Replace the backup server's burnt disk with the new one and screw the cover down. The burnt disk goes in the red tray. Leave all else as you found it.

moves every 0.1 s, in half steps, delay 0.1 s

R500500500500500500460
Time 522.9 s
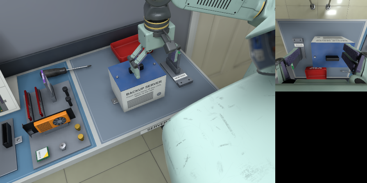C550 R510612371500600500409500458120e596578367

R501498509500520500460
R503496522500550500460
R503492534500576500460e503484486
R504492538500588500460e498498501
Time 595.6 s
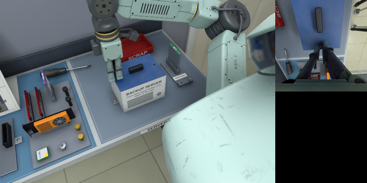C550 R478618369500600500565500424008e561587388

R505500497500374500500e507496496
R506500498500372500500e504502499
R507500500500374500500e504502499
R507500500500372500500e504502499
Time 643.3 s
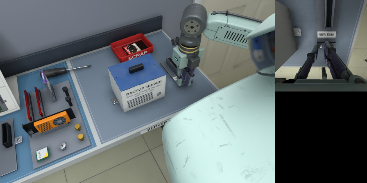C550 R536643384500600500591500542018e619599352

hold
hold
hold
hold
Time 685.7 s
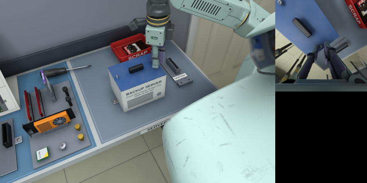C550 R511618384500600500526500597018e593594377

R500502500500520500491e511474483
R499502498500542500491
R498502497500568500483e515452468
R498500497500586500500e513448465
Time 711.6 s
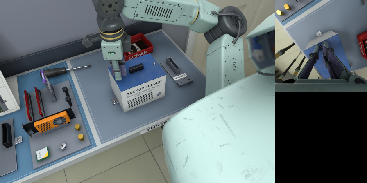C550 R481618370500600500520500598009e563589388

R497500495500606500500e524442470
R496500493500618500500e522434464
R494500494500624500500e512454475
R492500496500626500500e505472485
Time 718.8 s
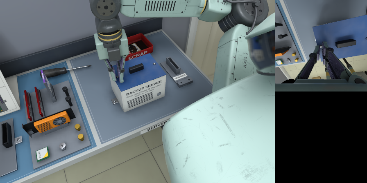C550 R479618369500600500599500490007e566577382

R494500502500628500500e493506504
R495500503500628500500e495504503
R495500503501626502500e494508506
R496500505501628502500e498500501
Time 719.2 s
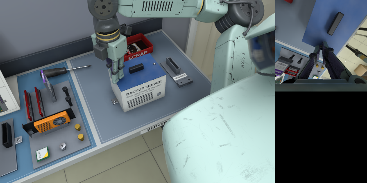C550 R478618370500600500555500416007e565578383

R497500507500630500500e500498500
R498500508500630500500e498504501
R500500507500628500500e499506503
R502500506500626500500e505496497
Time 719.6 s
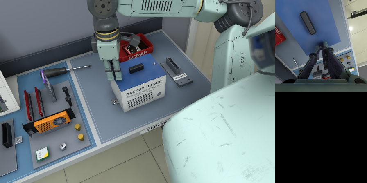C550 R478618371500600500478500402007e564579383

R503502505500628500500e507492496
R503502505500628500500e508498497
R505502504500626500500e506506501
R507502503500630500500e508500497
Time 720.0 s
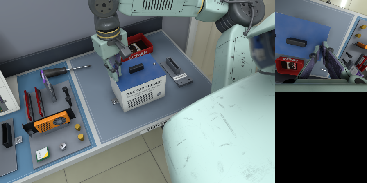C550 R479618372500600500406500467007e566578383

R506502501500628500500e509498496
R507502500500628500500e508498497
R506502498500626500500e510486489
R505502497500628500500e511474481
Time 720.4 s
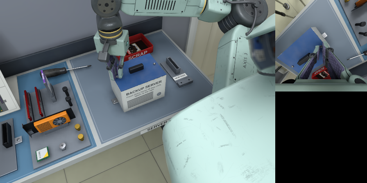C550 R480618372500600500410500543007e568577381

R505502497499620498500e510474482
R503502498499576498500
R502502499500532500500
hold
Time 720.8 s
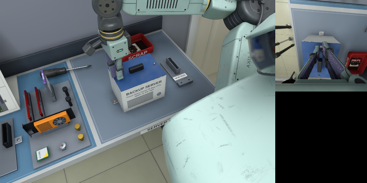C550 R480618371500600500457500591007e569573379

hold
R501500502500478500510
R499498503500462500500
R499498503500464500500
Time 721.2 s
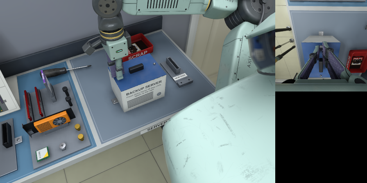C550 R481618371500600500447500585014e569575380

R498500501500470500500
R497500502500440500500
R495500503500400500500
R492500503500378500500
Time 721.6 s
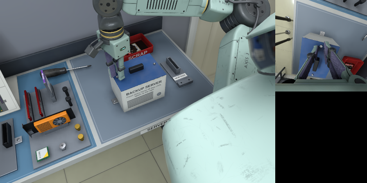C550 R480618372500600500416500554018e566582385

R494500502500374500500e477534520
R493500500500372500500e487508506
R494500499502372499500e491498501
R493502497502374499500e491500501
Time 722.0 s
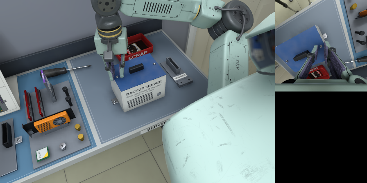C550 R479618372500600500402500480018e562587388

R493500497500370500500e496498501
R495500496500372500500e494502502
R496500493500374500500e497502502
R497502492500370500500e497498499
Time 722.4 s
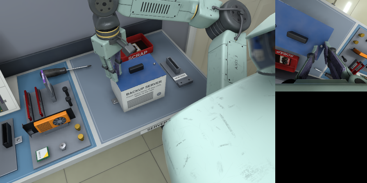C550 R478618371500600500466500406018e561587388

R500500493500374500500e498500501
R503500493500374500500e500500500
R503500493500372500500e502498499
R504502495500372500500e507494496
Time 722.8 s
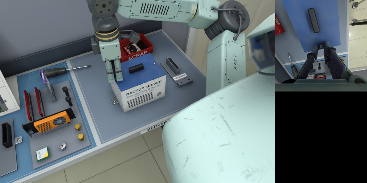C550 R478618370500600500551500414018e561587388

R504502495500370500500e504502499
R505502497500374500500e502508503
R506502498500380500500e507502500
R504502499500422500500e509494496
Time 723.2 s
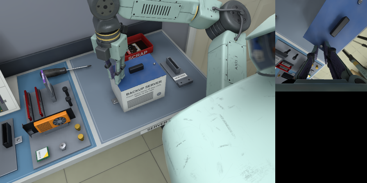C550 R479618369500600500597500476018e562587388

R503502501500468500500
hold
hold
R500502500500520500483
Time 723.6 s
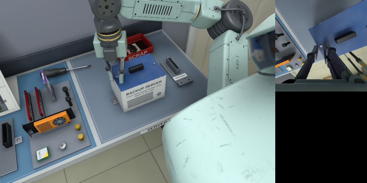C550 R479618369500600500600500500017e563586387

R498504501500538500500e508480490
R498504501500536500500
R498502501500528500500
R498502501500558500500e511470483
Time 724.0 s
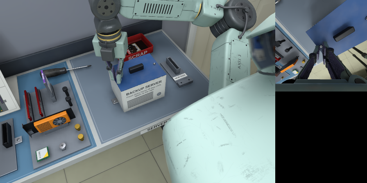C550 R479618369500600500598500478008e564583386

R495502503500600500500e508464480
R495502503500624500500e502480489
R496502505500628500500e499494496
R497502507500630500500e498500501
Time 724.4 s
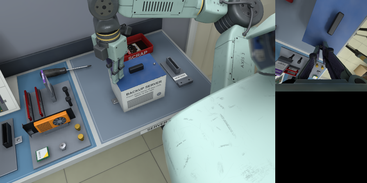C550 R478618370500600500555500417008e565578383

R497502507500630500500e498506504
R500502507500626500500e499504503
R502502506500626500500e505496497
R503502508500628500500e506498498
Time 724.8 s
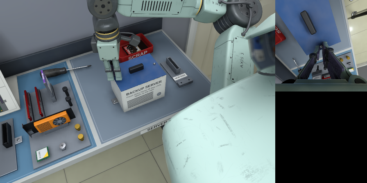C550 R478618371500600500468500405008e565578383

R504502507500628500500e506500498
R506502506500628500500e506506501
R507502503500626500500e508498497
R507502503500628500500e508500497
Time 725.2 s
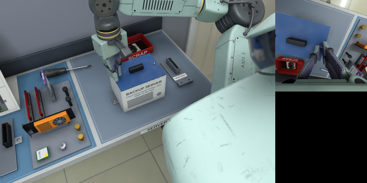C550 R479618372500600500406500466008e566578383

R507502500500628500500e508500497
R507502500500628500500e508494495
R508502497500630500500e508492495
R507502496500630500500
